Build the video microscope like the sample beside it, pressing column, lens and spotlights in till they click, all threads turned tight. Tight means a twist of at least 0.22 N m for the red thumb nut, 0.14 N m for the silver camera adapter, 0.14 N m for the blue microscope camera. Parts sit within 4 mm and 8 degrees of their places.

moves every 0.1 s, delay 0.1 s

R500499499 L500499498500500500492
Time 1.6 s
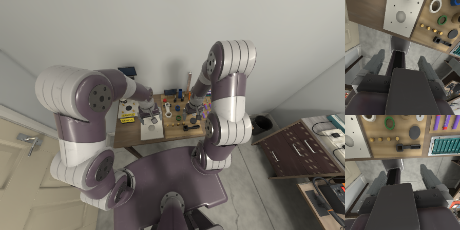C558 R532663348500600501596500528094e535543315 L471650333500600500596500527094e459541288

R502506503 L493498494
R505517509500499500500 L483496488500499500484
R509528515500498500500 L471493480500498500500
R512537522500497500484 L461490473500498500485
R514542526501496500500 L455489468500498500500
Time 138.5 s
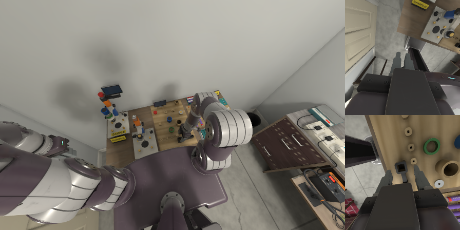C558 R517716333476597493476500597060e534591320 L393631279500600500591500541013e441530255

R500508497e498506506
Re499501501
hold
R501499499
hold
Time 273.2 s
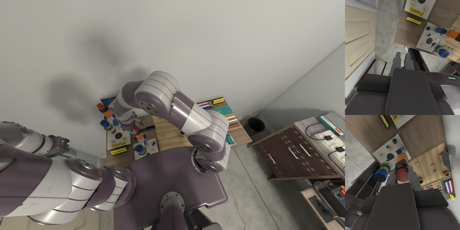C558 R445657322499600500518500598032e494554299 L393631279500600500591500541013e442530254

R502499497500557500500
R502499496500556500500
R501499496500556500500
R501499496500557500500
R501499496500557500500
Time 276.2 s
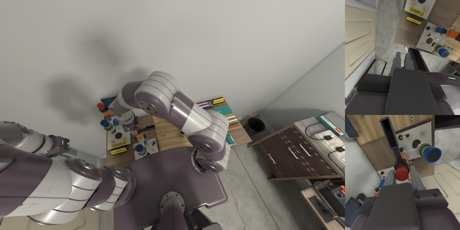C558 R445657322499600501527501404041e493554299 L393631279500600500591500541013e442530255

R501499499500443500500
R501499499500443500500
R502499500500444500500
R502499500500444500500
R501500500500444500500
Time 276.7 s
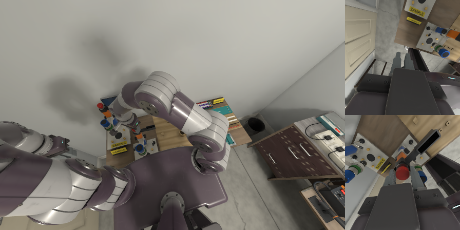C558 R445657322499600501597501474041e494554299 L393631279500600500591500541013e442530255

R501500500500444500500
R501499499500443500500
R501499499500443500500
R502499499500444500500
R502499500500444500500
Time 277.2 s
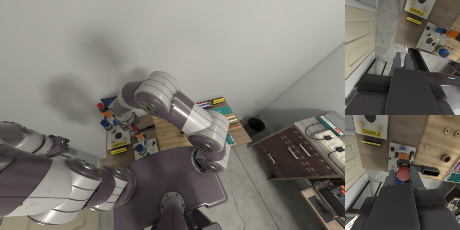C558 R445657321499600500572501570041e494554299 L393631279500600500591500541013e442530255

R501499500501443500500
R501500500501443500500
R501500499500444499500
R502499499500444499500
R501499500500443500500
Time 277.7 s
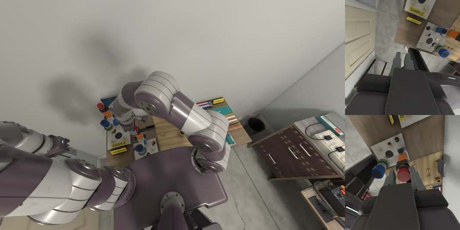C558 R445657321499600500477500597041e493554299 L393631279500600500591500541013e442530255

R501499500500443500500
R501499500500444500500
R502500500500444500500
R502500500500444500500
R501499499500444500500
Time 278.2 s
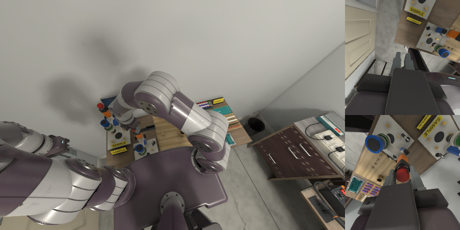C558 R445657322500600500405499531041e493554299 L393631279500600500591500541013e442530255

R501499499500443501500
R501499500500448501500
R502499500500469500500
R501499500500489500500
R501500499
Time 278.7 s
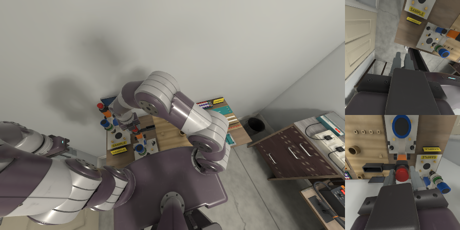C558 R445657322499600500411500454041e493554299 L393631279500600500591500541013e442530255

R501500499500500500460
hold
R500499499
hold
R499499499
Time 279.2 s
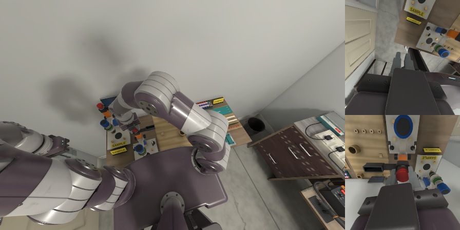C558 R445657321500600500412500453032e493554299 L393631279500600500591500541013e441530255

R499502499
R499505499
R499508499
R499511499501505501500
R499512499500524501500
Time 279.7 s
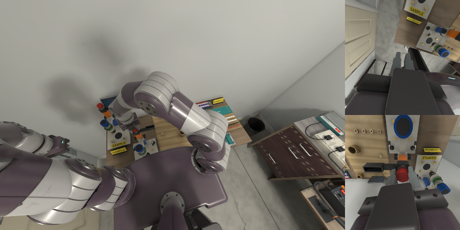C558 R445658322499600500411500454032e492554300 L392631279500600500591500541013e440530255

R499512499499543500500
R499512499499552500500
R500512499499554500500
R500512499499554500500
R501512499499554501500
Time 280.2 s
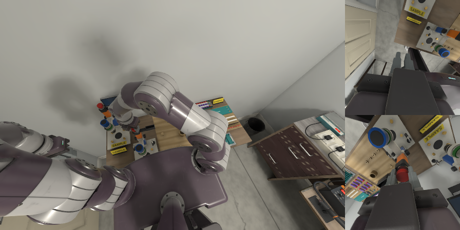C558 R445658322499600502405499531032e492554300 L393631279500600500591500541013e441530255

R501512499499554501500
R501512499499554501500
R502511498499554500500
R502511498499554500500
R502511498499554500500
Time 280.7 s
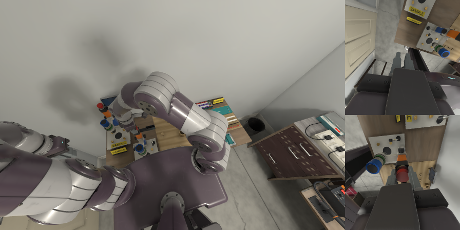C558 R444658322499600502472498596032e492554299 L393631279500600500591500541013e441530255

R502511497499554501500
R502511497499554501500
R502511497498554500500
R502511496498554500500
R502511496498554500500
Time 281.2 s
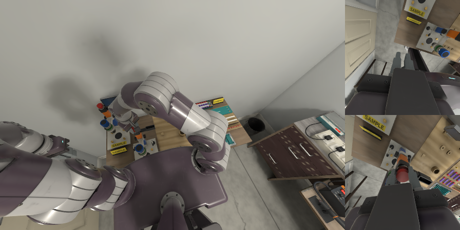C558 R444658322499600502563499578032e492554299 L393631279500600500591500541013e441530255

R502511495498554501500
R501511495499554501500
R501511495499554500500
R501511495499554501500
R500511495499554501500
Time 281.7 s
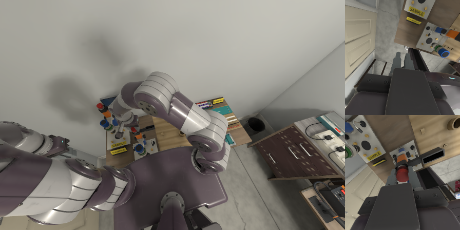C558 R445658322499600502600501493032e492554299 L392631279500600500591500541013e440530255

R500511495499555501500
R499511495499555501500
R499511495499549501500
R499511495499530500500
R498511496499512500500
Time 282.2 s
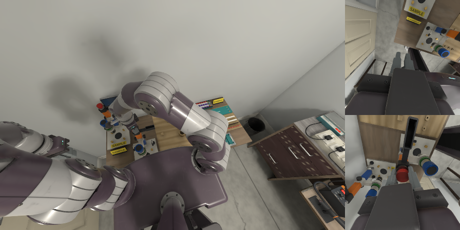C558 R445658322499600502556502417032e492554299 L392631279500600500591500541013e440530255

hold
hold
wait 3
R498511496499502500500
hold
hold
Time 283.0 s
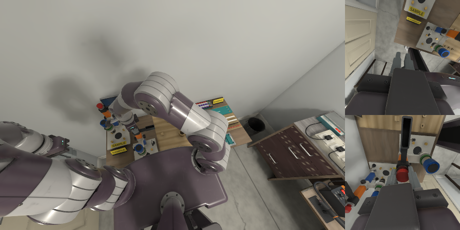C558 R445658322499600502551502414032e492554299 L392631279500600500591500541013e440530255

hold
R498511496499502500500
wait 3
R498511496499502500500
hold
hold
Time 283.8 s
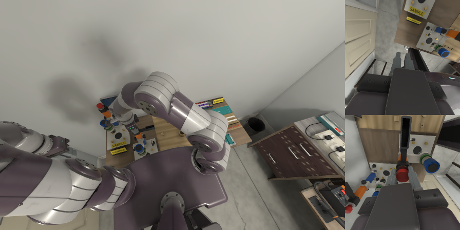C558 R445658322499600502550502414032e492554299 L392631279500600500591500541013e440530255

R498511496499502500500
hold
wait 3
R498511496499502500500
hold
hold
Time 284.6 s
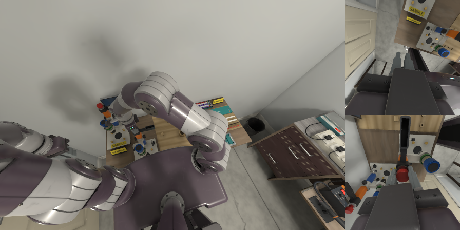C558 R445658322499600502549502413032e492554299 L392631279500600500591500541013e440530255

hold
R498511496499502500500
hold
hold
hold
R498511496499502500500
hold
hold
hold
R498511496499502500500
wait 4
R498511496499502500500
hold
hold
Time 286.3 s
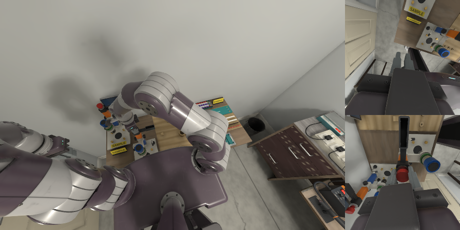C558 R445658322499600502547502412032e492554299 L392631279500600500591500541013e440530255

R498511496498502500500
hold
hold
R498511496499502500500
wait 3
R498511496499502500500
hold
hold
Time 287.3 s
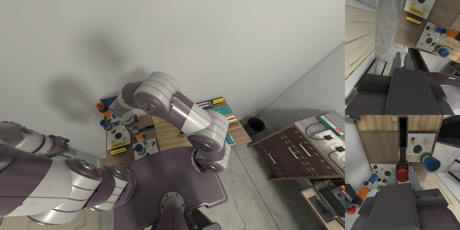C558 R445658322498600502545502411032e492554299 L392631279500600500591500541013e440530255

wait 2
R498510496
R498508496
hold
R498506496
hold
R498505496
R499504496
R499503496
R498502496
hold
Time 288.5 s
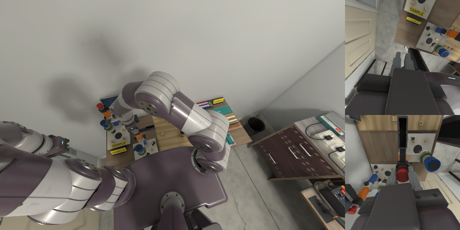C558 R445658322498600502545502411032e493554299 L393631279500600500591500541013e441530254

R498501496
hold
R499500496
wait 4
R500499498500500500500
hold
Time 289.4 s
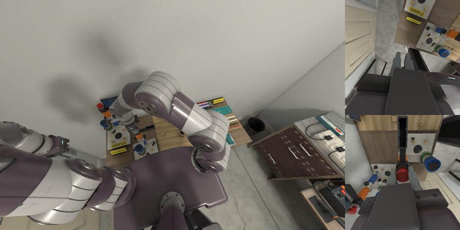C558 R445658322498600502545502411032e493554298 L393631279500600500591500541013e441530254

hold
hold
hold
hold
R502499500500500500500
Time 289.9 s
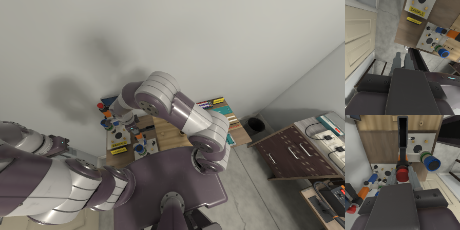C558 R446658322499600502545503411032e494554299 L393631279500600500591500541013e442530255

R501499500
hold
hold
hold
R502499500500500500514
hold
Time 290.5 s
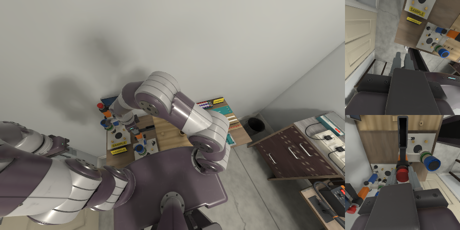C558 R446658322499600502545503411032e494554299 L393631279500600500591500541013e442530255

hold
hold
R501497500499501500500
R501487499498502500500
R501477501
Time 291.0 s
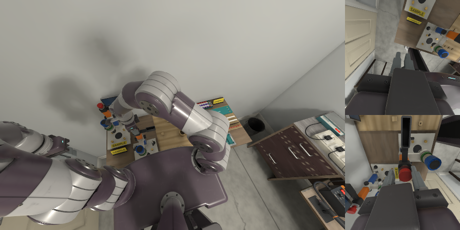C558 R446657322499600501544502410046e494554299 L393631279500600500591500541013e442530255

R505477508500501500500
R511485517500501500500
R517500529500502500500
R521513539500503500500
R523523544500503500500
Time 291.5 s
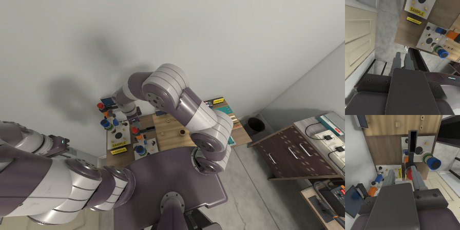C558 R450651331499600501542501409046e498550302 L393631279500600500591500541013e442530255

R522528545500503500488
R522531543500503500500
R522532541500503500500
R522534541501503500500
R522535541501503500500
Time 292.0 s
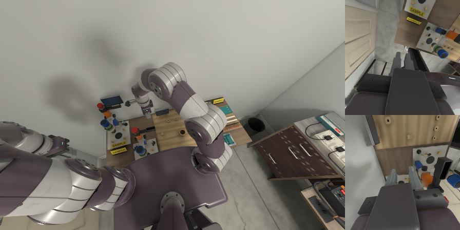C558 R461666354499600499537500407034e498560317 L393631279500600500591500541013e442530255

R522536540501503500500
R521537540501503500500
R520538539501503500500
R519538538
R518536536501502501500
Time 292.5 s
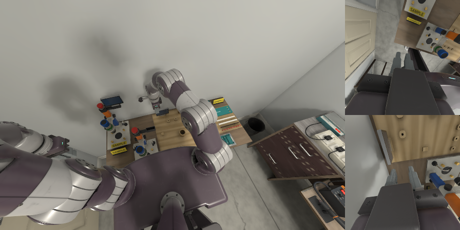C558 R471685375499600499531499405034e500577333 L393631279500600500591500541013e442530254

R515534531501503501500
R510527522
R505520511
R502510504
R501503500
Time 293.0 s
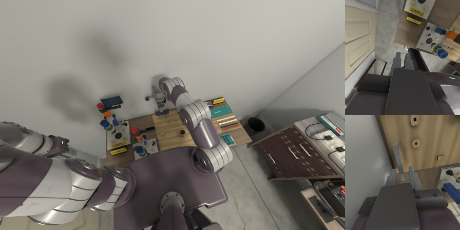C558 R476700387499600499529499404034e503594343 L393631279500600500591500541013e442530254

R500500499501500500500
hold
hold
hold
R502498499
R502490497
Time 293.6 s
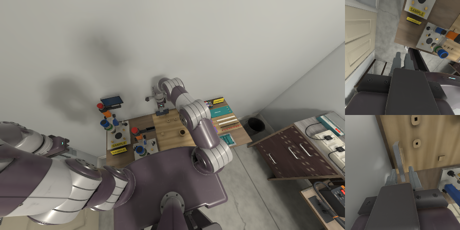C558 R476700387499600500529500404034e503595343 L393631279500600500591500541013e442530254

R501480493
R500470484
R499463475
R495459467
R492459463500500499500
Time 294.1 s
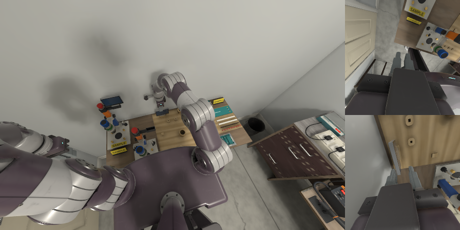C558 R476689381498600501529501404034e503583338 L393631279500600500591500541013e442530254

R489460461
R486462459499500499528
R483464459
R482466458
R480467457
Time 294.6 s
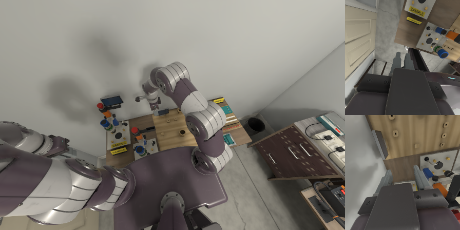C558 R469669362499600501529501404062e502563323 L393631279500600500591500541013e441530255

R479468457
R478470457
R477472456
R475473456499501500500
R475476456
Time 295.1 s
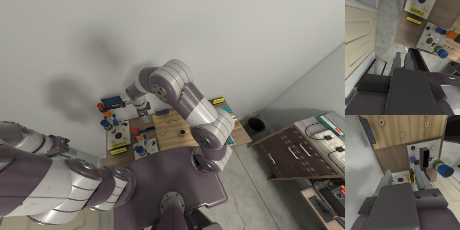C558 R458653340499600501529501404062e501551307 L393631279500600500591500541013e441530255

R477481460499500499500
R480488467
R487499479
R494508490
R499507497
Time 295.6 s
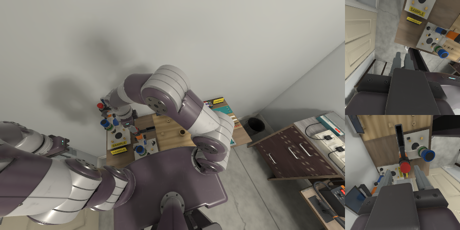C558 R447646322501600501528500404062e498549297 L393631279500600500591500541013e442530255

R501503499
hold
hold
R500507497
R500514496500500501500
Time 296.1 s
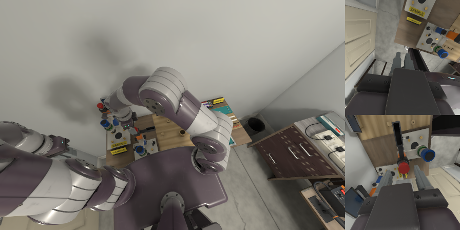C558 R446648321500600500528500404062e497550297 L393631279500600500591500541013e442530255

R500518497
R501516499
R502510500
hold
hold
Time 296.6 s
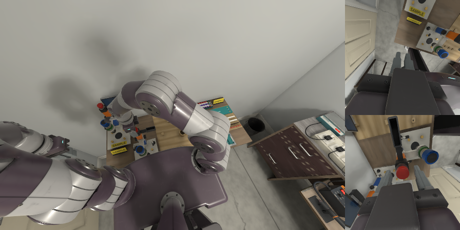C558 R446656320500600500528500404062e495553298 L393631279500600500591500541013e442530255

R501499499500500500460
R501499499500500500460
R501499499500500500460
R502499500500500500467
hold
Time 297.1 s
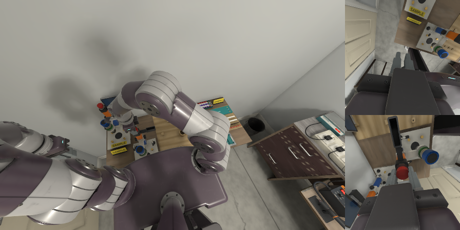C558 R446656320500600500528500404032e494553298 L393631279500600500591500541013e442530255

R501499502
R500499504
R499499506
R498499506
R499499505
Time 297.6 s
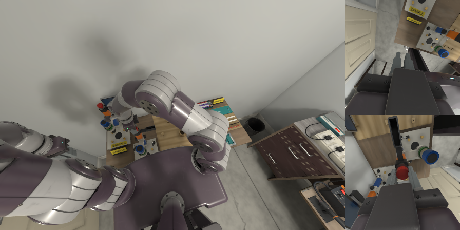C558 R445656321500600499528498404032e494553300 L393631279500600500591500541013e442530255

hold
hold
hold
R500502501
R500505501
R501507501
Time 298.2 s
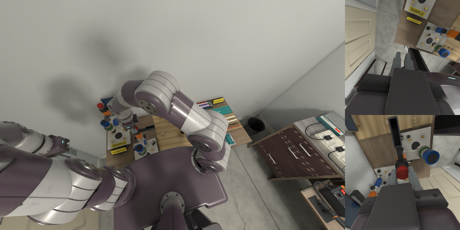C558 R445656322501600499528499404032e493554300 L393631279500600500591500541013e441530255

R501509501
R502510501
R502511501
hold
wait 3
R502510501
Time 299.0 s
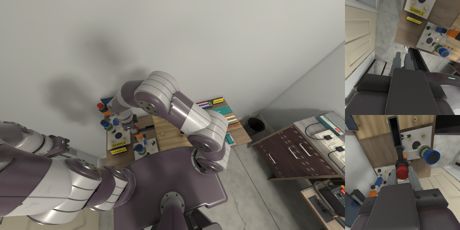C558 R444656323500600500528500404032e493554301 L393631279500600500591500541013e441530256

R502512501
R502514501
R502516501
R500517500
hold
hold
